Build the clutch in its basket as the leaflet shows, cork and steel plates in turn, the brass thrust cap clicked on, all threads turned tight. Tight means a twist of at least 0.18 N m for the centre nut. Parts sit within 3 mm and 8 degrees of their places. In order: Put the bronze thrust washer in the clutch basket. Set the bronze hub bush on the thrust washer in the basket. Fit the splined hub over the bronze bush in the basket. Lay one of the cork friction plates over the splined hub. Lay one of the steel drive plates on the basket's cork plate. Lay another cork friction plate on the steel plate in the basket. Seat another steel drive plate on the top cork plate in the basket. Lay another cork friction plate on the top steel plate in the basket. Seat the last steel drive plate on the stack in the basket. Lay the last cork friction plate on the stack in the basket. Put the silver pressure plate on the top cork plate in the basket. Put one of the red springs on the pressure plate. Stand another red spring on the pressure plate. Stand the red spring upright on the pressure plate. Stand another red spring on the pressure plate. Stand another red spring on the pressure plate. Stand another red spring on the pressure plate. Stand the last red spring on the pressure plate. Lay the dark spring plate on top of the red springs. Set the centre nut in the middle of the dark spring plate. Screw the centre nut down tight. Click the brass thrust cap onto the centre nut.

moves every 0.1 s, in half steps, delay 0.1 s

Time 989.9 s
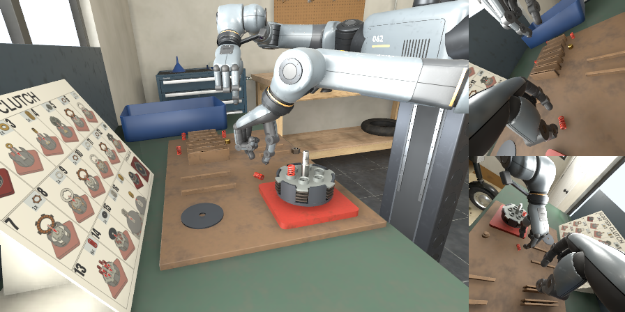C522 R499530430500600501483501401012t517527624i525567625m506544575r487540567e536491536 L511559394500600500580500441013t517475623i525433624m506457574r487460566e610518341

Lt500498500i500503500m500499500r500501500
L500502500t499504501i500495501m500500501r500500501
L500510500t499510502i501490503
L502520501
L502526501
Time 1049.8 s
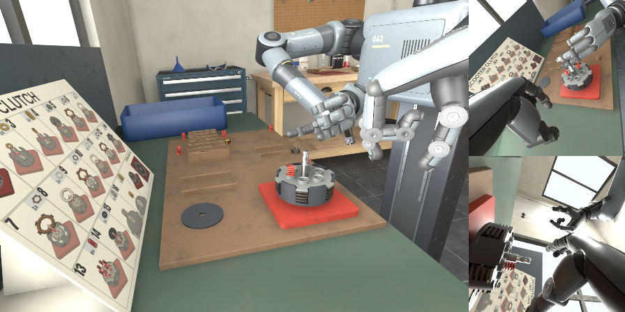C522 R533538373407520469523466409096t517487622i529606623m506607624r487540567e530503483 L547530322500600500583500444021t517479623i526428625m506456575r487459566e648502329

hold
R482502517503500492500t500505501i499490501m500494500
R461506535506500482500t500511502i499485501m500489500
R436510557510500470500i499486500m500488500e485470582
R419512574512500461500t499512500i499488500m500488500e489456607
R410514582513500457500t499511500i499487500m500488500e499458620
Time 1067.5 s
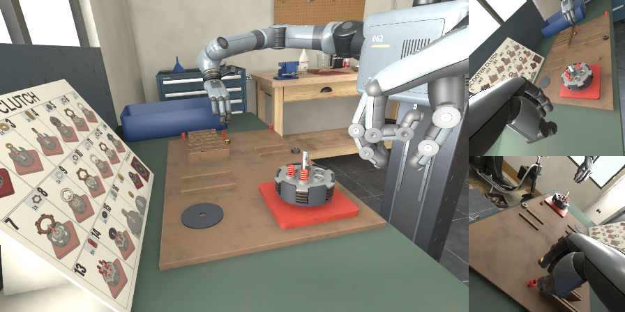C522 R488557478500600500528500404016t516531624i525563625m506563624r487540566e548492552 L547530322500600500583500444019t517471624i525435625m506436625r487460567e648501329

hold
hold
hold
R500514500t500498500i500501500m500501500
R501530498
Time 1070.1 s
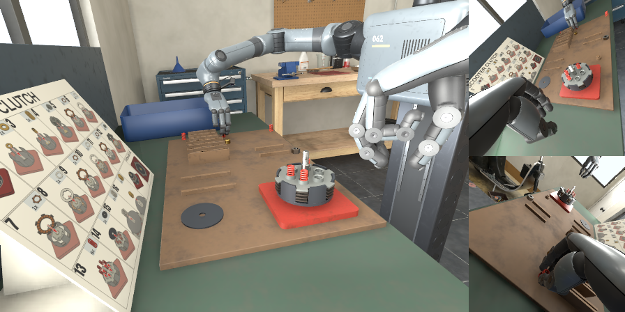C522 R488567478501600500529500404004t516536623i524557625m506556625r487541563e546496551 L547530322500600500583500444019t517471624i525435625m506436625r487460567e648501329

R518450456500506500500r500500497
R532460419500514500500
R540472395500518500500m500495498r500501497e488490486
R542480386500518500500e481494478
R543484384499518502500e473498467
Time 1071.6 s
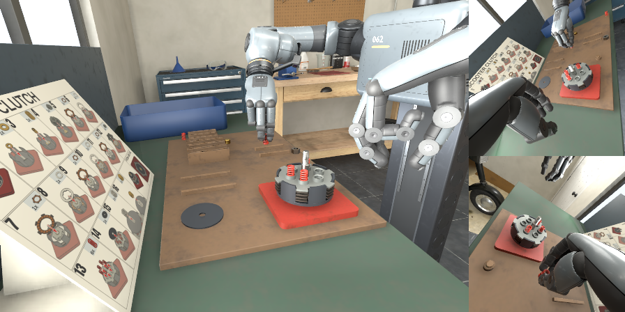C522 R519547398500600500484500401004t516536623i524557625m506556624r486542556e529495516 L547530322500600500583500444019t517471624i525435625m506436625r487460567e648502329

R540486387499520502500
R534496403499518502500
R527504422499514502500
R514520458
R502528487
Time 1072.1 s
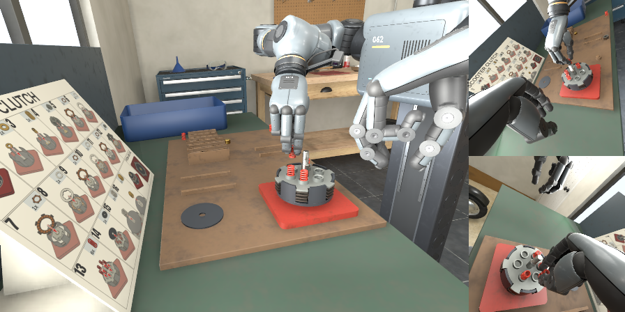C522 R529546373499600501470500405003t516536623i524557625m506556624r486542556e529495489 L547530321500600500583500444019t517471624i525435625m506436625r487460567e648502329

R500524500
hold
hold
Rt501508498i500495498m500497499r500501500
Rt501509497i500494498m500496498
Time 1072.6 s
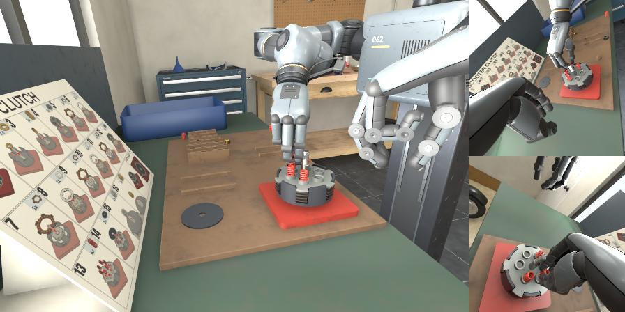C522 R529549372499600500469500405004t516536623i524557625m506556624r486542556e529498487 L547530322500600500583500444019t517471624i525435625m506436625r487460567e648502329

R499504502t501511497
R499508502m500495498
R500510500t502510497m500496498
R500508500t502508498i500495498m500497499
R500504500501500498500
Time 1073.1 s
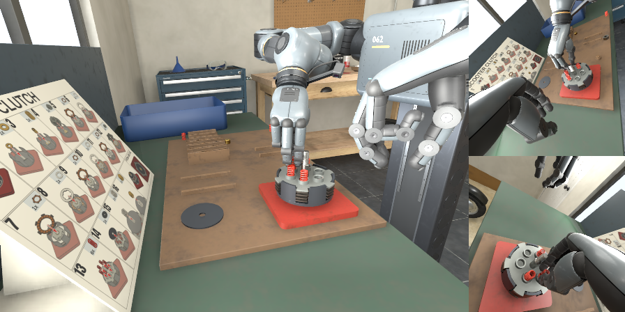C522 R529551373499600500470500405004t516536624i524557625m506556624r486543556e529499487 L547530322500600500583500444019t517471624i525435625m506436625r487460567e648502329

hold
R502502501500500500500
hold
Rt501509497m500496498
R500500500t501510497i500494498
Rt501508497i500495498
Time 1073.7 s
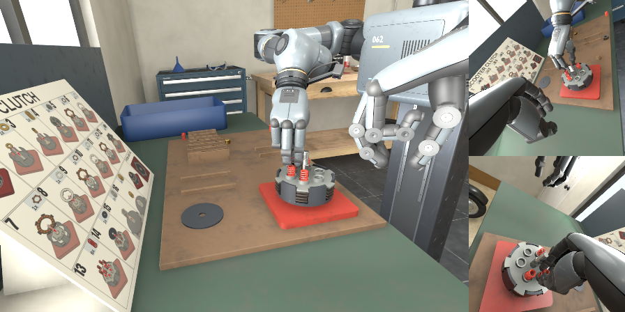C522 R529551373500600500469500405004t516536624i524557625m506556624r486543556e529499487 L547530322500600500583500444019t517471624i525435625m506436625r487460567e648502329

Rt500503500i500498500m500499500
Rt500499500i500501500m500501500
Rt500499500i500502500m500502500
Rt500498500i500502500m500502500
Rt500498500i500503500m500503500
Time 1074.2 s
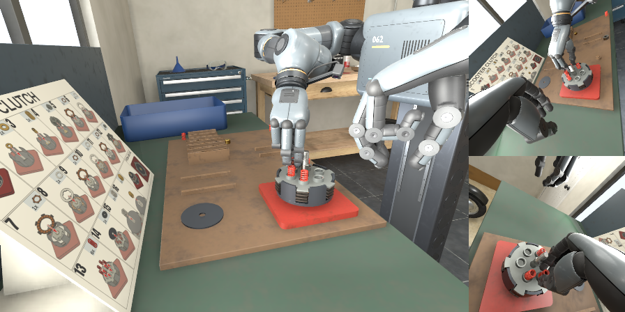C522 R529551373500600500470500405007t516534624i525558625m506557624r486543556e529499487 L547530322500600500583500444019t517471624i525435625m506436625r487460567e648502329

Rt501495500i500505500m500506500r500499502
Rt501497500i501506500m500507501r500499505
Rm500506501r500499505
Rr500499505
Ri500502500m500499500r500499505
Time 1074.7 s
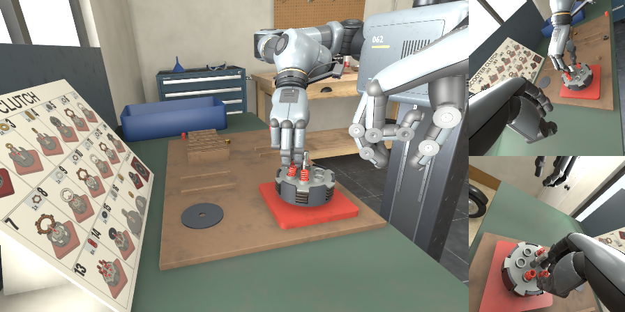C522 R528551373500600500470500405017t517530624i525564625m506565625r487542561e529499487 L547530322500600500583500444019t517471624i525435625m506436625r487460567e648502329

Rr500499504
Rr500499503
Ri500499500
Ri500499500
Rr500500501
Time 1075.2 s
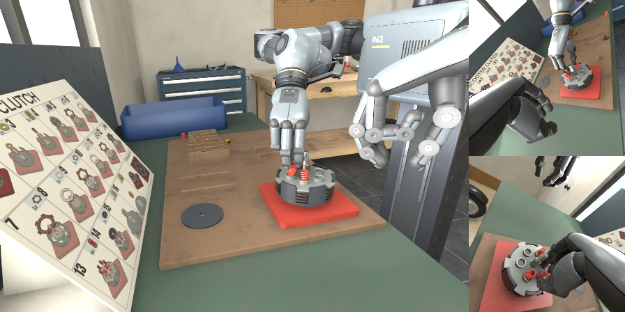C522 R528551373500600500470500405017t517530624i525565625m506563625r487540566e529499487 L547530322500600500583500444019t517471624i525435625m506436625r487460567e648502329

R500496500i500499500 L499500504
R500474500 L499504524
R500450503i500499500e499468504 L497508550500502500500
R492432514500504500500i500499500 L495512582500504500500
R480432530500508500500 L493516608500504500500
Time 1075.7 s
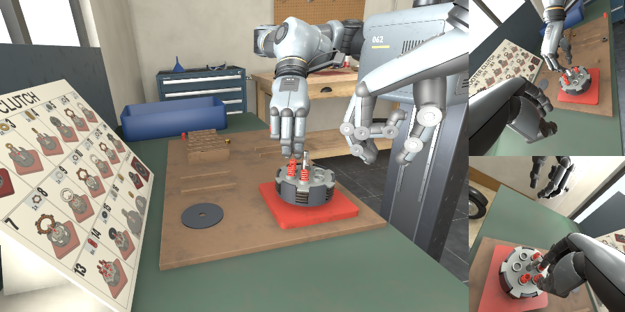C522 R528544373500600500469500405017t517530624i525564625m506563625r487540567e529496487 L546531329500600500582500443019t517471624i525435625m506436625r487460567e649502329

R457464560500514500500 L492518620500504500500
R437500590500522500500 L491520624500506500500e493504500
R427518603500524500500e498502589 L490520623500506500500
R427522603501524498500e504500591 L490518623502506501500
R428522601501524498500e510498583 L492518622
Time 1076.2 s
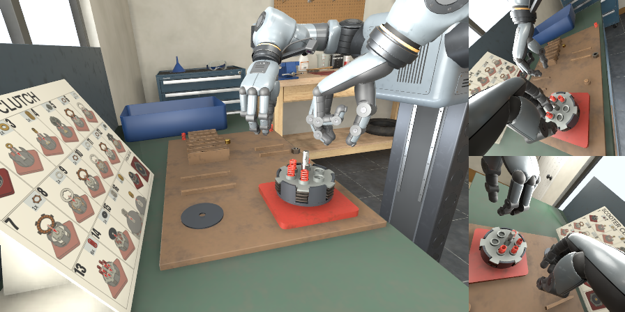C522 R514540393500600500453500411016t517530624i525563625m506563625r487540567e528492504 L543536361500600499579499439019t517471624i525435625m506436625r487460567e648503329

R431522601502526501500 L492520620502504501500
R428520601502526501500 L491518621500506500500
R428520601501524498500 L490518623500506500500
R427520603500524500500 L490520623502504501500
R428520601500524500500e525494559 L491520621502504501500
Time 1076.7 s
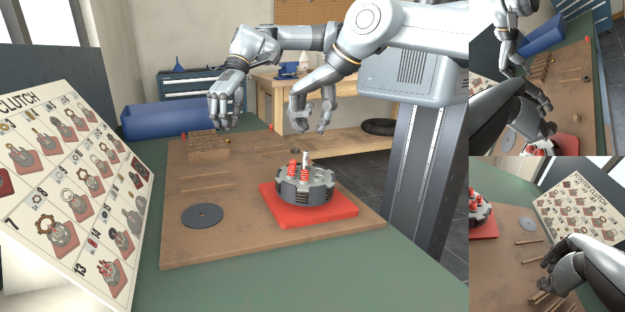C522 R494545420500600500434500425016t517530624i525563625m506563625r487540567e532493526 L540542394501600500576499435019t517471624i525435625m506436625r487460567e633511331

R428520601500526500500 L491518621502506501500
R428520601502526501500 L491518621500506503500
R428522601502524501500 L491520621500504503500
R427518600500524500500 L491518621502504501500
R428518601500526500500e518494526 L491518621500506500500
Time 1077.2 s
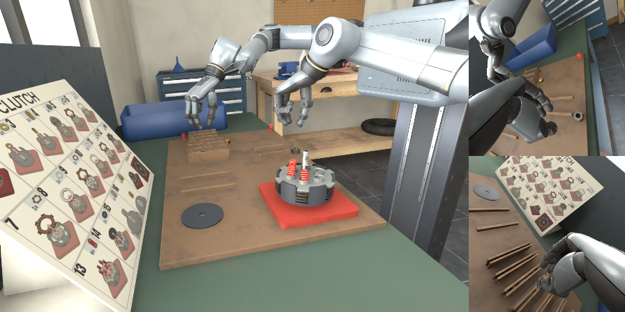C522 R474551447500600500419500442016t517530624i525563625m506563625r487540567e538492540 L537547428500600500573500432019t517471624i525435625m506436625r487460567e611520341

R429520600500526500500 L491520621500506500500
R431518598500524500500 L491520621502504501500
R437518590500522500500 L489520620502504501500
R451512571502516501500 L489518620502506501500
R468508546502512501500 L489518620502506501500
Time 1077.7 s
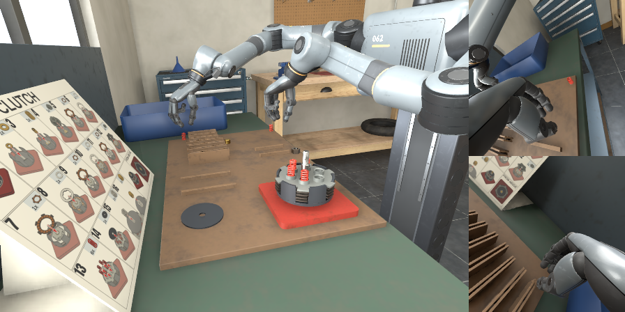C522 R455556473501600500408500461016t517530624i525563625m506563625r487540567e542493545 L534552461501600500570499429019t517471624i525435625m506436625r487460567e590524361

R486504522 L490518616502504501500
L492516607502504501500
L493512582
L494508554502502501500
L496504525
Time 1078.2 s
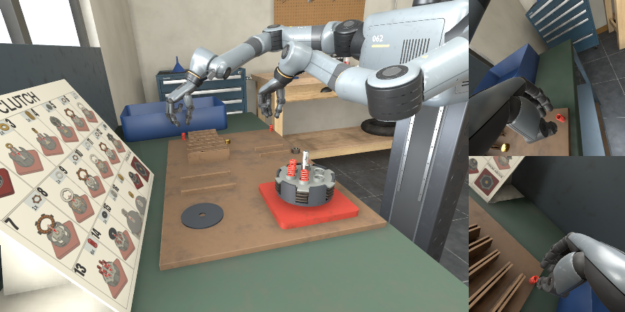C522 R452557477500600500406500465016t517530624i525563625m506563625r487540567e542493546 L531557488500600499567499426019t517471624i525435625m506436625r487460567e578525385

R500500497
hold
L500500497
hold
hold
L500516500
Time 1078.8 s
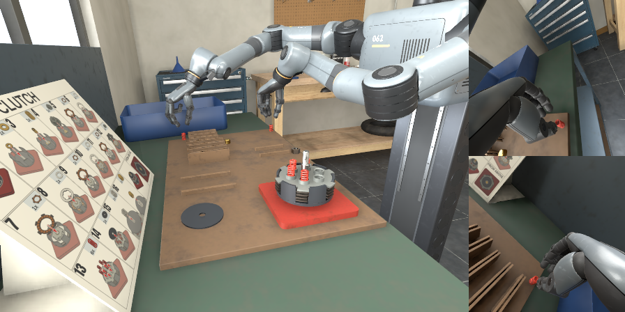C522 R452557477500600500406500465016t517530624i525563625m506563625r487540567e542493546 L531557490500600500567500426019t517471624i525435625m506436625r487460567e578525388

L500530500
L500536500502500501500
L500534500
L500530500
L500524500
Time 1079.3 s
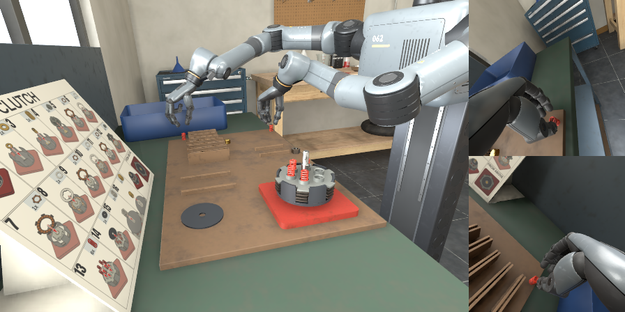C522 R452557477500600500406500465016t517530624i525563625m506563625r487540567e542493546 L531564490499600501567501426019t517471624i525435625m506436625r487460567e579528387

L500514500
hold
hold
hold
Lt500494500i499505500m500505500
hold
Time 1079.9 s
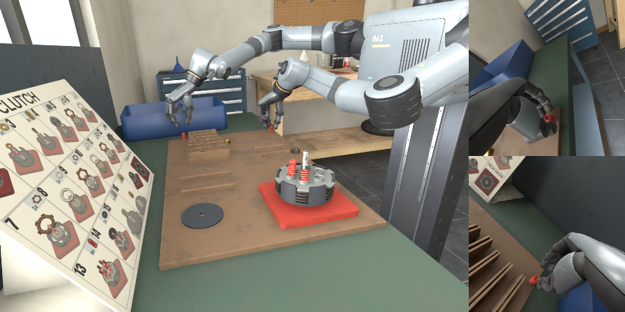C522 R452557477500600500406500465016t517530624i525563625m506563625r487540567e542493546 L531567490499600501567501426019t517471624i525435625m506436625r487460567e580529387

Lt500494500i499506500m500506500
Lt500495500i499506500m500506500
Lt500495500i499506500m500506500
Lt500499499i500502499m500501499
Lt501494498i500502499m500502499
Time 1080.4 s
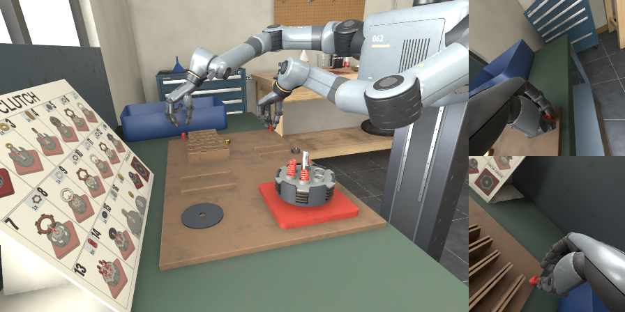C522 R452557477500600500406500465016t517530624i525563625m506563625r487540567e542493546 L531567490499600501567501426006t516465624i524443626m506444626r487460567e580529387

Lt502489496i500504498m500503497r500500497
Lt502487496i500506498m500505498
Lm500505497r500500497
L500486500i499507498m500505498r500500497
L501464498500502500500r500500497
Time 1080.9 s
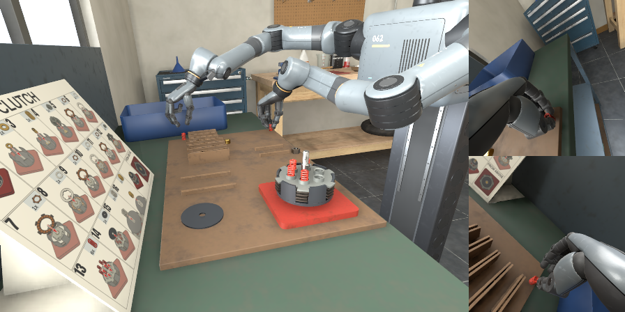C522 R452557477500600500406500465016t517530624i525563625m506563625r487540567e542493546 L531567490499600501567501426004t517463623i524442625m506444624r487460564e580529387

L501452476500508500500r500500497
L502454434500516500500
L505466401500524500500r500499497
L507478385500528497500
L508484380500530497500
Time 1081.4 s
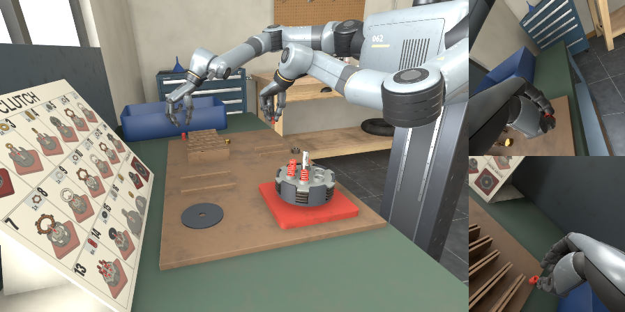C522 R452557477500600500406500465016t517530624i525563625m506563625r487540567e542493546 L532557475499600501556501417003t517463623i524443625m506444624r487459559e582525376

L507484382498530499500t501489496r500499498
L507486382498530499500
L506486379498530499500
L506486379498530499500
L506484379500530497500
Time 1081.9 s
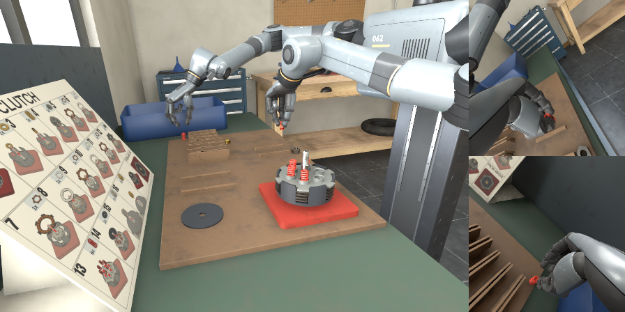C522 R452557477500600500406500465016t517530624i525563625m506563625r487540567e542493546 L534553443499600501532501405003t517463623i524443625m506444624r487458557e595521353

L506484379500530497500
L504486380498530499500
L504486380498530499500
L506484379500530497500e531476473
L506486379500530497500
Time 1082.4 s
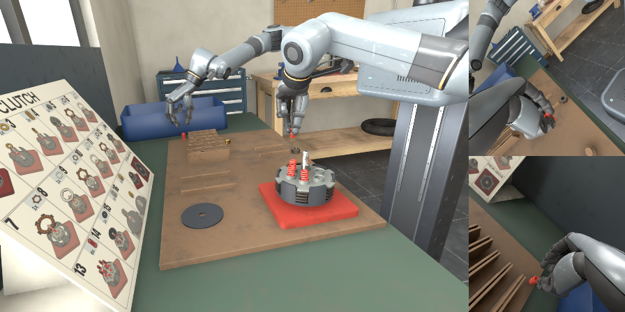C522 R452557477500600500406500465016t517530624i525563625m506563625r487540567e542493546 L536548411499600501505501400003t517463623i524443625m506444624r487458557e608517342

L505486378498530499500
L505486378498530499500
L505484378498530499500t500490497i499507497r500499500
L505490391500528497500
L505500408498524496500
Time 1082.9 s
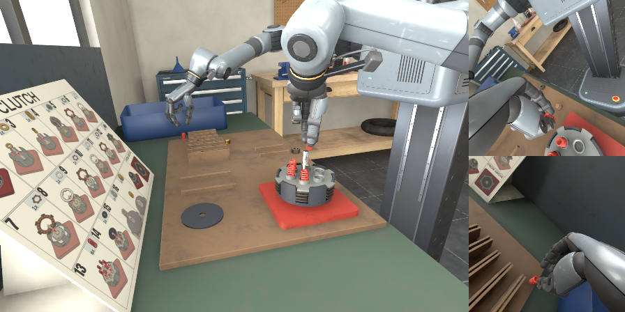C522 R452557477500600500406500465016t517530624i525563625m506563625r487540567e542493546 L538544379499600501477501403003t517463623i524443625m506444624r486458556e614512337

L503514437497516498500
L500528470e500500500
L500528493
hold
hold
